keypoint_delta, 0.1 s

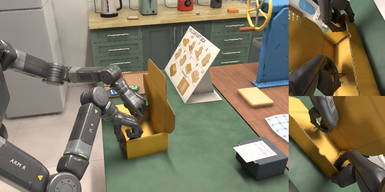R -79 631 787, 4 98 -18, 90 5 44, 20, tips 15 29 124, 22 59 122, 6 68 122, -10 40 64, -21 39 58. L -47 654 969, 22 96 19, -69 2 72, 0, tips 16 -38 105, 19 -52 106, 7 -46 61, -10 -43 55, -22 -42 51. Base. Camera 688, -1 49 87, 100 3 0

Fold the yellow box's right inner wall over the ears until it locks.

R495500499519502510484500492t503523490i498485496m499483496r500500497l501500498 L499517502492500503499501497t505476484i505519486m500502502r500501500l501500500 B500500500
